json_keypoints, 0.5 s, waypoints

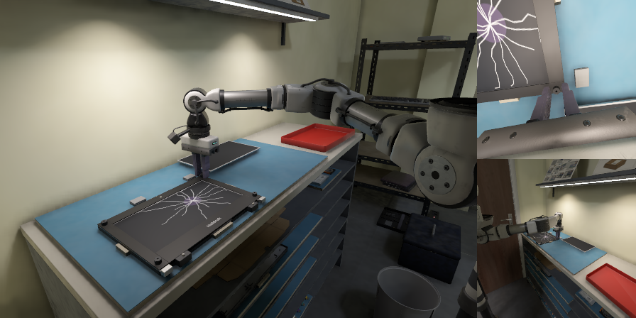R 838 -61 42, 0 0 -100, 100 -3 0, 21. Base. Camera 337 512 376, 50 -79 -36, -85 -53 -2
{"arm": {"points": [837.5, -61.1, 161.7, 817.0, -60.5, 41.6, 858.2, -61.6, 41.7]}, "base": [0.0, 0.0, 0.000]}

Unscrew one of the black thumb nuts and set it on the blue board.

{"arm": {"points": [837.8, -60.1, 162.2, 831.2, -40.7, 42.1, 844.3, -79.8, 42.2]}, "base": [0.1, 0.0, 0.000]}
